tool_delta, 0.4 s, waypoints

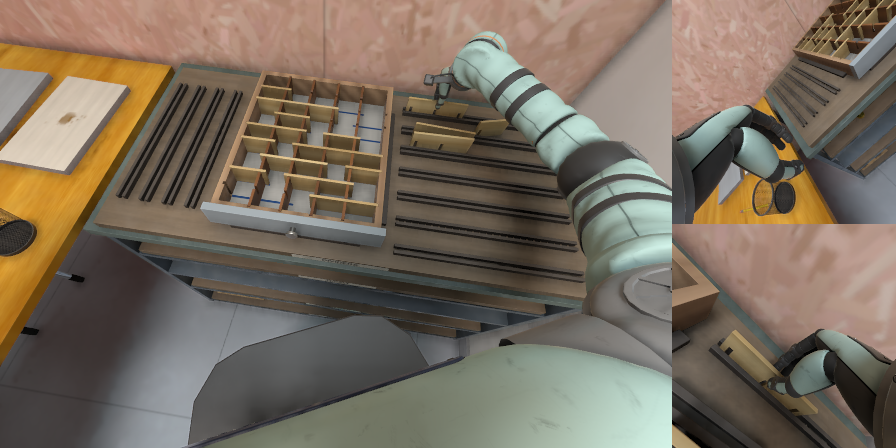R 276 517 606, 0 100 0, 15 0 99, 8, tips 13 29 105, 17 50 106, 4 49 106. L -469 359 158, 0 100 0, -17 0 -99, 25, tips 13 -20 104, 18 -58 105, 3 -58 105. Base. Camera 587, 3 89 45, 100 -4 0

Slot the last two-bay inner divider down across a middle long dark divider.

R501500505500500500492t501511497i500492498m500495498 L500500500500500500501t500500500i500500500m500500500 B500500500
